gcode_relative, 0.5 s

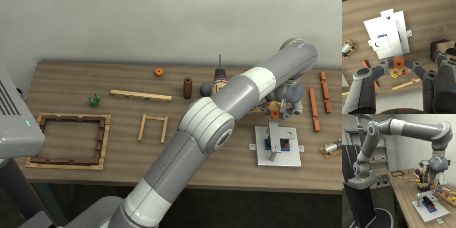R 719 25 136, -1 2 -100, -49 87 3, 26, tips 0 -26 175, 30 96 176, 0 23 178, -30 96 176. Base. Camera -69 -349 1282, 38 43 -82, 74 -67 -1

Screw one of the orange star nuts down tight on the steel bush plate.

G91 G1 X0.2 Y0.0 Z-4.2 A0.0 B0.0 C0.0 S10.9
